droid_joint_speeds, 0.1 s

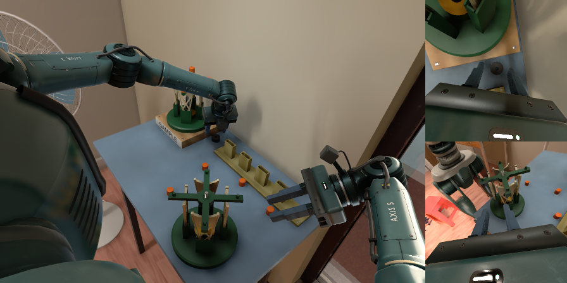R joints 65 28 -70 60 -55 105 -104, 442 -109 983, -66 56 -50, 65 76 0, 32. L joints 77 21 -106 45 -107 69 97, 630 295 849, 15 34 -93, 90 -44 -1, 51. Torso joints 454. Base. Camera 120 -270 1430, 51 58 -64, 77 -63 4

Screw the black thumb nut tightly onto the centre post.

[0.00, 0.00, 0.00, 0.00, 0.00, 0.00, 0.00, 0.71, -0.01, 0.02, 0.00, 0.01, -0.01, -0.01, 0.00, 0.53, -0.001, 0.000, 0.000, 0.00]
